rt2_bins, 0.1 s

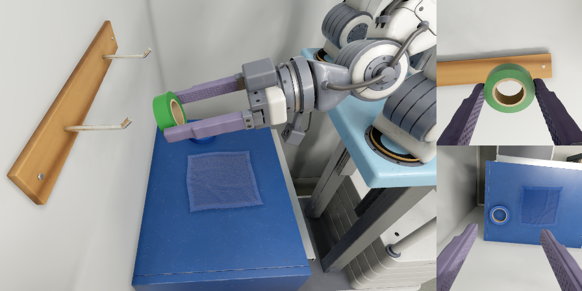R 560 -130 570, 0 0 -100, 0 100 0, 80. L 734 279 478, 97 0 -25, -1 100 -1, 61. Camera 693 541 697, -4 -68 -73, -100 5 0

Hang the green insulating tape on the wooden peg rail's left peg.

0 128 128 128 128 128 128 0 138 128 127 129 121 128 93
